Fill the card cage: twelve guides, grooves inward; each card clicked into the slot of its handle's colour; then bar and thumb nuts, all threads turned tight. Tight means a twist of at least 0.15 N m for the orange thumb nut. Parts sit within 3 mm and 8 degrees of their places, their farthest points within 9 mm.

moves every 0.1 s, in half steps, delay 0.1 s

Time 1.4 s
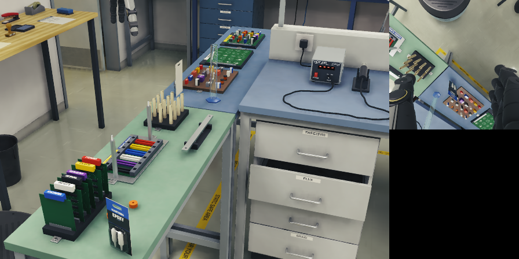C527 R441601658499600500464500593152t500408676i530590678m500590678r470590678e371467594

hold
Ri500503499r500503499
Ri500513494r500513494
Ri500520490r500520490
Ri500528483r500528483
Ri500522485r500522485
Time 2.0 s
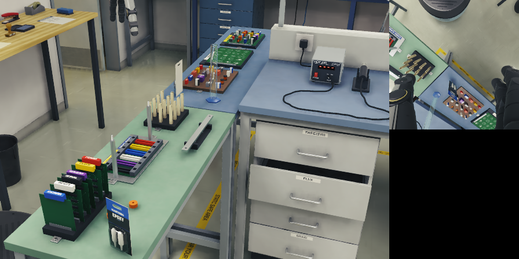C527 R441601658499600500464500593152t500408676i530605671m500590678r470605671e371467594

Ri500512491r500512491
Ri500506494r500506494
hold
hold
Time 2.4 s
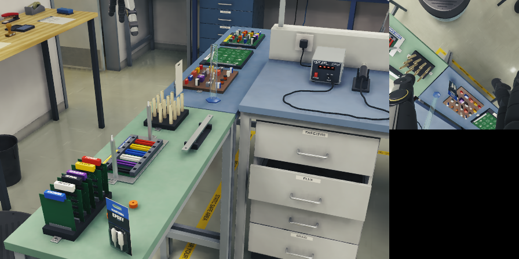C527 R441601658499600500464500593152t500407676i530621660m500590678r470621660e371467594

R505502494500502500500t500504500m500497500
R512508481500504500500t500507500m500493500
R525516463500518500500t500510500m500490500
R536524446500540500500t500510500m500490500
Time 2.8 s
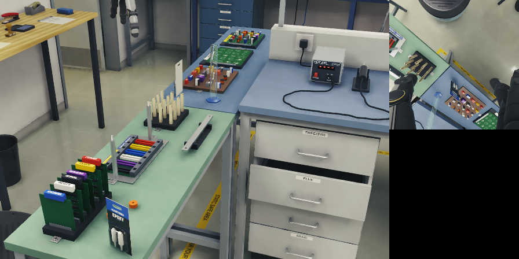C527 R443602656499600500467500594149t500413676i530619662m500585679r470619662e371467593

R541528440500564500500t500510499m500490499
R539526444500580500500t500508499m500490499
R535524448500588500500t500507500m500489500
R533524452501590498500t500506500m500489500
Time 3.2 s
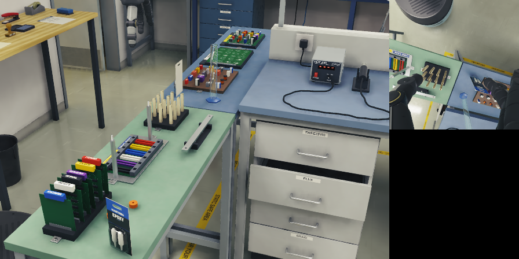C527 R451608644499600500516500599124t500424676i530619662m500571678r470619662e374469593

R532522453501590498500t500507500m500489500
R529522454500590500500t500507500m500489500
R529524456500590500500t500508500m500489500
R530524457498590499500t500508499m500488500
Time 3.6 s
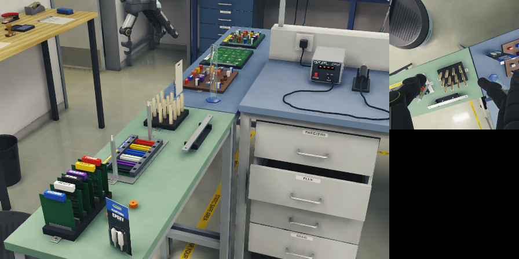C527 R458613634499600501574500567104t500431676i530619662m500558678r470619662e377470595

R531524455498588499500t500509500m500488500
R531524455501588498500t500509500m500488500
R534528450501586498500t500509500m500488500
R539532444500582500500t500509500m500488500
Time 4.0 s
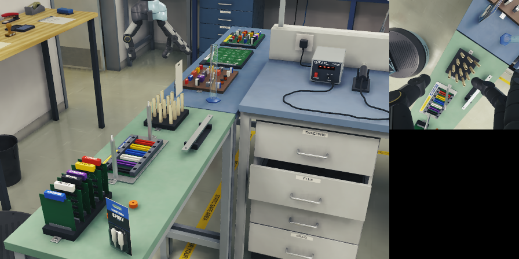C527 R464618624500600501600500507080t500440676i530619662m500544678r470619662e380472598

R538532447500562500500t500509500m500488500
R529528454498536499500t500509500m500488500
R520518470498516499500t500510500m500488500
R513512482t500512500m500488500
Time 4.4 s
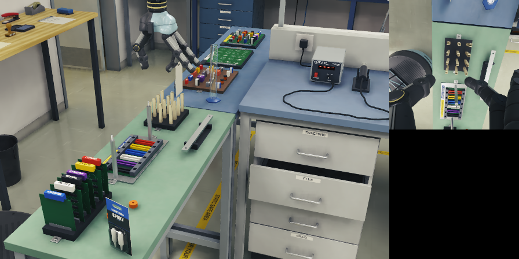C527 R471625614499600500595500468056t500450676i530619662m500530678r470619662e387477600

R506506492t500512500m500489500
R502500496t500512500m500495500
Rt500512500m500496500
R500500500t500512500
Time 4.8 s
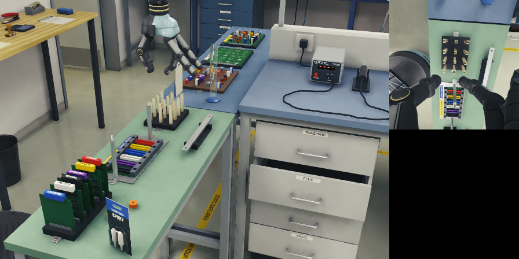C527 R473626612500600500595500468033t500463676i530619662m500519678r470619662e389478599

Rt500513500
hold
Rt500509497i500504497m500486495r500504497
Rt500502500i500506495m500499500r500506495
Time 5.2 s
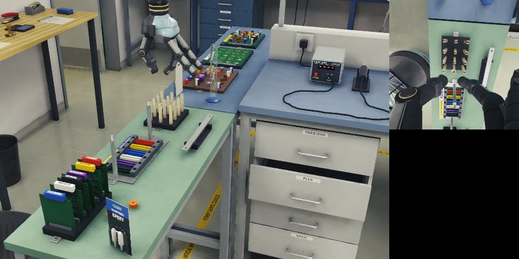C527 R473626612500600500595500468018t500476676i530619662m500517678r470619662e389478599

R504496496t500503500m500502501
R511492487t500502501m500507502
R519500476i500501499r500501499
R528524462
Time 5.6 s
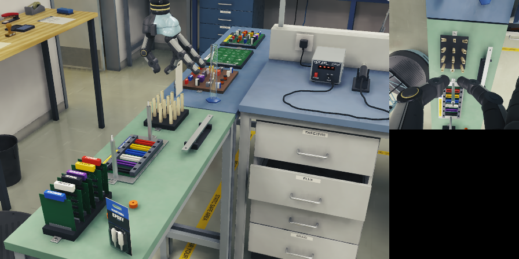C527 R474625610500600500595500468014t500479676i530625657m500517678r470625657e389478599

R529552459500502500500
R525578468i500501499r500501499
R513584482
R506572492i500502498r500502498
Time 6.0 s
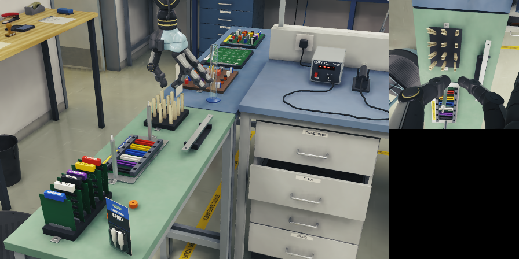C527 R480637603499600500594501467014t500480676i530623658m500518678r470623658e398483597

R502550496
R498528499
R497516501
hold
